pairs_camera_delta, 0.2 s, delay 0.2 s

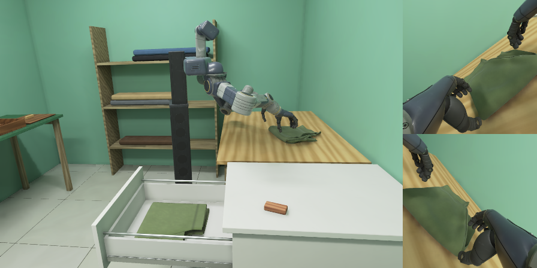R 493 -36 1563, 24 90 36, 90 -34 25, 62, tips 15 8 125, 21 85 125, 4 85 126, -13 86 122, -28 88 109. L 457 -103 1771, 26 92 29, -97 23 11, 62, tips 15 -8 124, 21 -85 125, 4 -86 126, -13 -86 122, -27 -88 109. Base. Camera 747, -4 -95 -30

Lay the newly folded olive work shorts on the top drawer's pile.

R: position x=+4 y=+31 z=+11 rotation rx=+0.3 ry=+3.5 rz=+0.6 grip=-1 thumb thumb_x=+0 thumb_y=+0 thumb_z=+0 index index_x=+0 index_y=+0 index_z=+0 middle middle_x=+0 middle_y=+0 middle_z=+0 ring ring_x=+0 ring_y=+0 ring_z=+0 little little_x=+0 little_y=+0 little_z=+0 | L: position x=+7 y=+31 z=+12 rotation rx=-0.3 ry=-0.6 rz=-0.6 thumb thumb_x=+0 thumb_y=+0 thumb_z=+0 index index_x=+0 index_y=+0 index_z=+0 middle middle_x=+0 middle_y=+0 middle_z=+0 ring ring_x=+0 ring_y=+0 ring_z=+0 little little_x=+0 little_y=+0 little_z=+0 | base forward=+0 left=+0 turn_left=+0.0
